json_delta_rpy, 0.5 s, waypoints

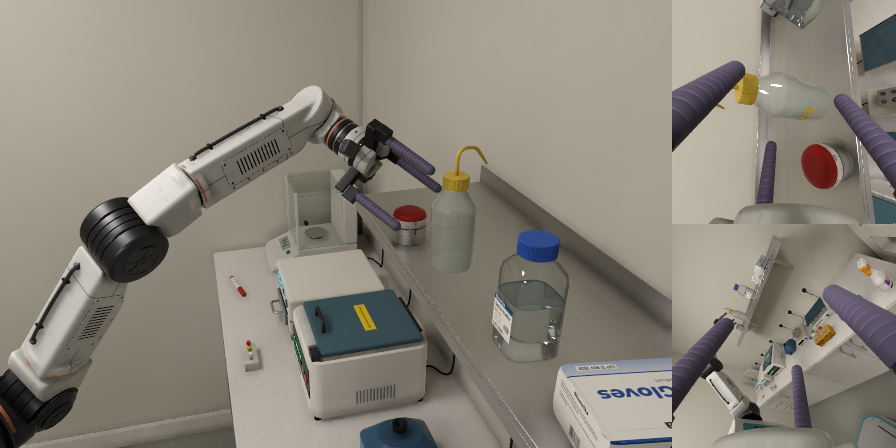R 540 -335 1447, 61 79 -7, 75 -61 -26, 116. L 613 670 1631, 90 -8 -42, -38 -61 -70, 116. Camera 983 -189 2014, -48 77 -43, 85 52 -2

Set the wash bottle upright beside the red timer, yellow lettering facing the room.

{"right": {"position": {"x": 1.5, "y": 0.0, "z": -0.6}}, "left": {"position": {"x": 79.5, "y": -5.4, "z": -37.0}, "rotation": {"roll": 0.6, "pitch": 0.1, "yaw": 0.0}}}
